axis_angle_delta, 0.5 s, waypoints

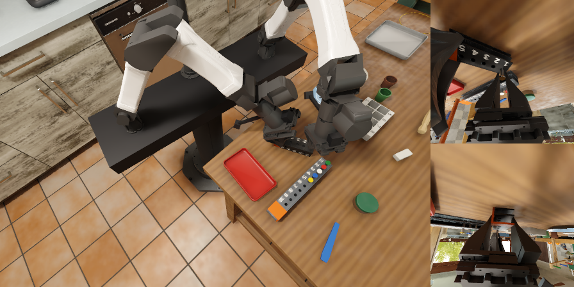R 397 84 842, 55 41 -73, -58 81 2, 40. L 477 130 871, 29 -11 -95, 40 92 2, 13. Camera 591 -253 1468, -43 21 -88, 55 83 -7

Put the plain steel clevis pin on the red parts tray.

right position: -0.1 -0.2 0.0; rotation: 0.34 0.86 0.39 0.4; gripper: 3.0
left position: -0.3 -2.2 5.0; gripper: 0.3
